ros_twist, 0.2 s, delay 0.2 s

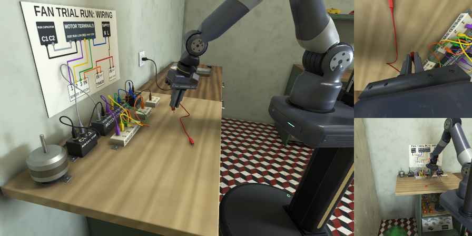R 568 -35 104, 23 -8 -97, 87 46 17, 10. Base. Camera 649 649 388, -12 -89 -44, -99 10 6

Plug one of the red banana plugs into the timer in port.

twist: {linear: {x: 0.114, y: -0.127, z: 0.032}, angular: {x: -0.76, y: -0.31, z: 0.46}}
gripper: {position: 0.005}
cmd_vel: {linear: {x: 0.000, y: 0.000}, angular: {z: 0.00}}
